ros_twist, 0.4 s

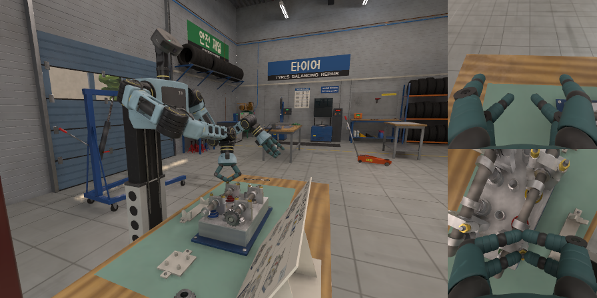R 432 -78 146, 14 -30 -94, -91 -42 0, 0, tips 19 -7 108, 19 7 109, -19 10 109, -19 -9 109. L 593 204 245, 70 3 -71, 2 -100 -2, 112, tips 19 66 131, 19 -66 131, -19 -22 132, -19 23 131. Base. Camera 806 -949 463, -40 90 -17, 91 41 -1

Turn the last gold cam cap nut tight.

right_twist: {linear: {x: -0.045, y: 0.002, z: -0.001}, angular: {x: 0.00, y: 0.01, z: -2.00}}
right_gripper: {position: 0.000}
right_thumb: {thumb_x: 0.000, thumb_y: 0.000, thumb_z: 0.002}
right_index: {index_x: 0.000, index_y: 0.001, index_z: -0.001}
right_middle: {middle_x: 0.000, middle_y: -0.001, middle_z: 0.000}
right_ring: {ring_x: 0.000, ring_y: 0.001, ring_z: -0.001}
left_twist: {linear: {x: 0.000, y: 0.000, z: 0.000}, angular: {x: 0.00, y: 0.00, z: 0.00}}
left_gripper: {position: 0.112}
left_thumb: {thumb_x: 0.000, thumb_y: 0.000, thumb_z: 0.000}
left_index: {index_x: 0.000, index_y: 0.000, index_z: 0.000}
left_middle: {middle_x: 0.000, middle_y: 0.000, middle_z: 0.000}
left_ring: {ring_x: 0.000, ring_y: 0.000, ring_z: 0.000}
cmd_vel: {linear: {x: 0.000, y: 0.000}, angular: {z: 0.000}}
